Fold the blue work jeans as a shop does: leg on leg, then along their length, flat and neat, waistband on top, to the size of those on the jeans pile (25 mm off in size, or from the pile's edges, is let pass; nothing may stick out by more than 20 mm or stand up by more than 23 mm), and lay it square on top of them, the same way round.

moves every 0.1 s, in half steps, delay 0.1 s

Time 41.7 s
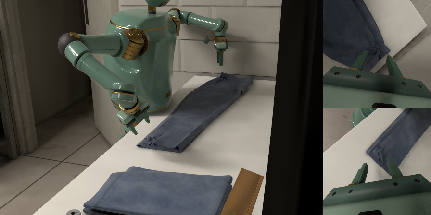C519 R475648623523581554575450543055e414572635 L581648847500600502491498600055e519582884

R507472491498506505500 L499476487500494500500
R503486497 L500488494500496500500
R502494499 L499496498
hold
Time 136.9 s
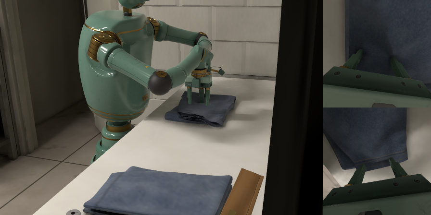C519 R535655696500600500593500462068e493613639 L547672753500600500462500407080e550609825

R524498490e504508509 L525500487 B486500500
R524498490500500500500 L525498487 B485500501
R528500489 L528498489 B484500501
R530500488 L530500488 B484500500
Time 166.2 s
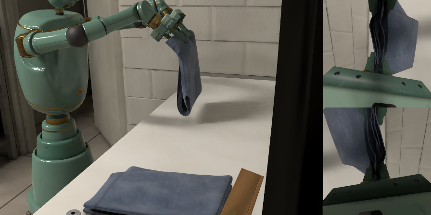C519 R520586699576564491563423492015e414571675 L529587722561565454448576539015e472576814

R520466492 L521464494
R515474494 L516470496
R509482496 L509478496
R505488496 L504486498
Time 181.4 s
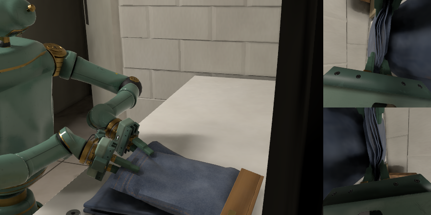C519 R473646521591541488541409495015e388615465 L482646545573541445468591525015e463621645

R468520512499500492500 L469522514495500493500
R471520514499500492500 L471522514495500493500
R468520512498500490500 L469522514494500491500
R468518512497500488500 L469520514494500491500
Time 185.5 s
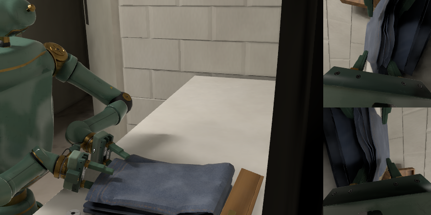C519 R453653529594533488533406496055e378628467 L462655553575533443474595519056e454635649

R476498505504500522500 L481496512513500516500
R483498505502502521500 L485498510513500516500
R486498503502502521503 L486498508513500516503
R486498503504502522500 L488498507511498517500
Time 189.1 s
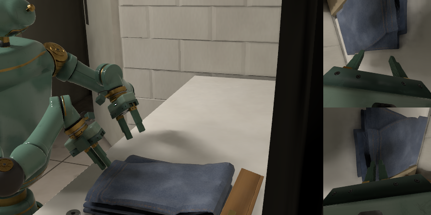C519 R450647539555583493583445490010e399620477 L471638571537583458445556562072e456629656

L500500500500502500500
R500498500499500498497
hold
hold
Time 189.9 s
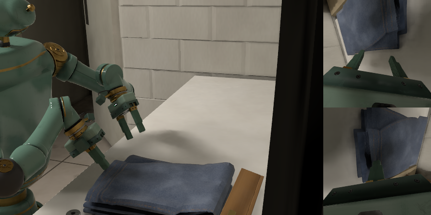C519 R450649539555583492582444490000e399620477 L471638571537583458445556562072e456629656

R493528503
R491528504
R491528504
R493526503
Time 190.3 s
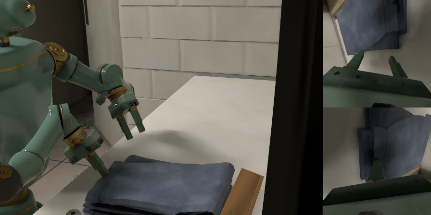C519 R449654540555583492582444490000e396624477 L471638571537583458445556562072e456629656

R494526502
R496524501
R498520501
R498514501
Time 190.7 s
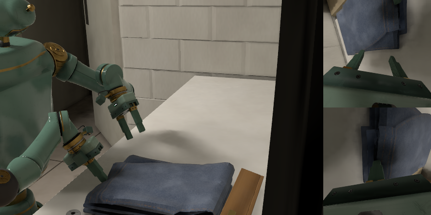C519 R448660540555583492582444490000e394627478 L471638571537583458445556562072e456629656

R498510501
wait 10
R498508501
hold
hold
hold
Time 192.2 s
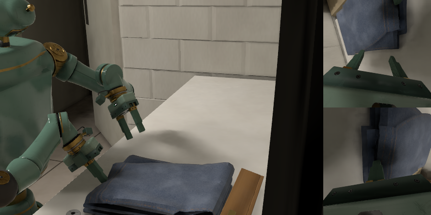C519 R448660540556582492582443490000e393628478 L471638571537583458445556562072e456629656

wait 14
R500498500
R499494498
R499480498503500503500
R499462498503500501514
R500450496501498502509
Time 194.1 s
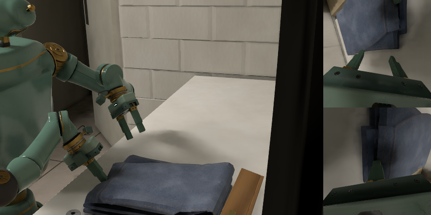C519 R448658540555583493583444490000e394627477 L471638571537583458445556562072e456629656

R500444489501496502521
R502448478501496502500
R503454464501494502521
R505460457501492504500
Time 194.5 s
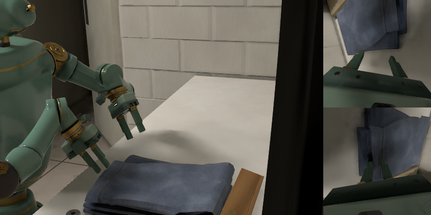C519 R448646536554584495583445492038e395618472 L471638571537583458445556562072e456629656

R505464453501490502516
R506468450501490502500
R508474450499490503511
R510480453499490503500
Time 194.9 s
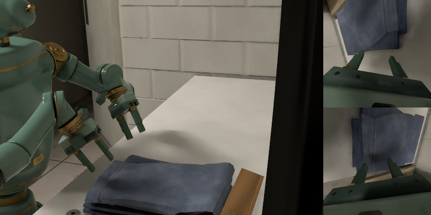C519 R449640528553585499585447496057e390614466 L471638571537583458445556562072e456629656

R509486458501492502504
R505490470501494502500
R503494481
R502498493
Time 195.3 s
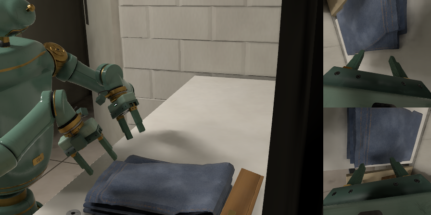C519 R451636519552585502585448502072e384611461 L471638571537583458445556562072e456629656

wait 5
R500500500
hold
hold
R498500501
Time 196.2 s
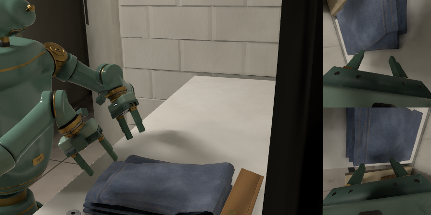C519 R452636518552586502585448502072e383611461 L471638571537583458445556562072e456629656

R498500501500500500503 L500498500500500500503
R497494499 L501494502
R499488496499500503506 L501488504503500501510
R498476494500500504500 L503476507506500504500
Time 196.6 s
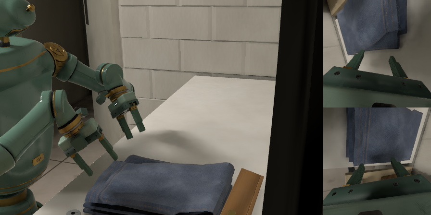C519 R451636518552586502586448502081e383611461 L472637571537583458445556562072e456629656

R499466492499500509510 L504466511507500508519
R497458488500500511500 L506456515507498508500
R495452487498498512510 L509452518510498509510
R495450487498500512500 L509450518510500509500
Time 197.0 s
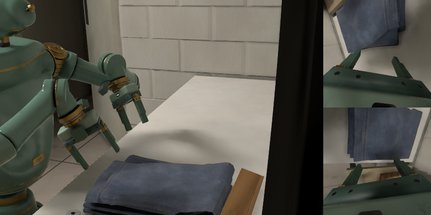C519 R451627515545589502589455503101e386602460 L473629574532588464441548565101e463616656

R497450486501500513507 L507450517510502509507
R497456488500500511500 L506454515510500509500e518446497
R496460489499500509500 L507460512509500507500
R497472493498500507500 L504472509507500506500
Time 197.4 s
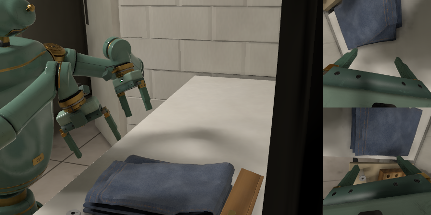C519 R450619513539592501592461503108e387595459 L475620577527591470439541568108e467607656

R499482496 L503484507
L501492504
hold
hold
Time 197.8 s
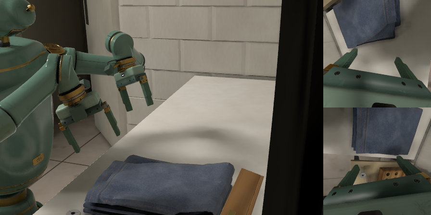C519 R450616512536593501593464503108e388590459 L476617578525593472438538569108e468602656

hold
hold
hold
hold
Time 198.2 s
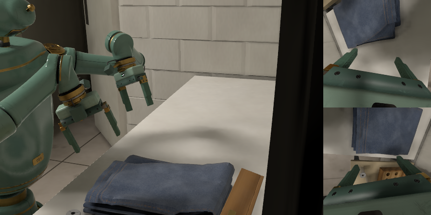C519 R450616512536593501593464503108e388591459 L476617578525593472438538569108e468602656

hold
hold
hold
hold
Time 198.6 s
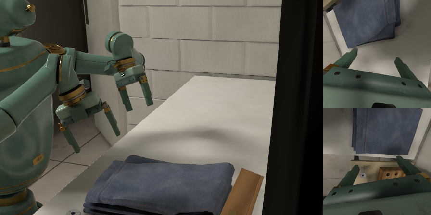C519 R450616512536593501593464503108e388591459 L476617578525593472438538569108e468602656

done
